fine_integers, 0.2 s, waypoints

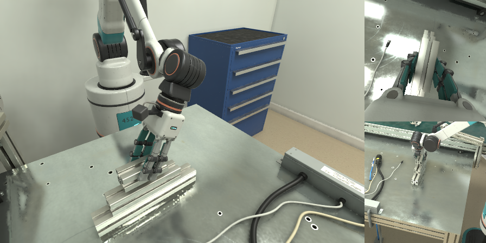R 658 -168 138, 0 -49 -87, -100 0 0, 45. Camera 1011 -310 505, -68 50 -54, 59 81 0
65821,-16827,13811,19317,-19370,5018,4453

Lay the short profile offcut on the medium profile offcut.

65789,-16743,13070,19316,-19369,5013,3020
